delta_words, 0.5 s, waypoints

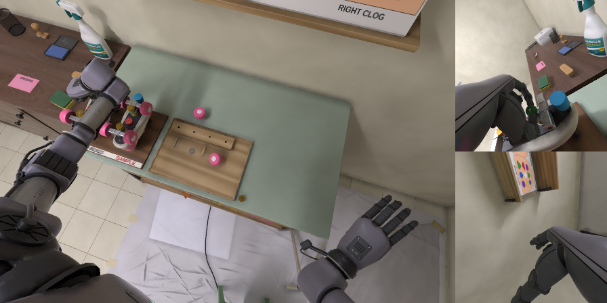R 369 570 44, 82 44 37, 18 -80 57, 96, tips 15 -12 123, 26 105 124, 5 106 125, -16 106 122, -40 102 103. L -512 714 494, -15 99 1, 97 15 -21, 5, tips 17 -32 108, 22 -59 109, 5 -45 62, -12 -42 56, -28 -40 51. Base. Head 33 69. Camera 869, 0 93 36, 100 0 0

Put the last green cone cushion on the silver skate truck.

Rt500500500i500500500m500500500r500500500 L down 12 close 5t501495498i500505498m500500500r500500500l500500500 B500500500 E499500
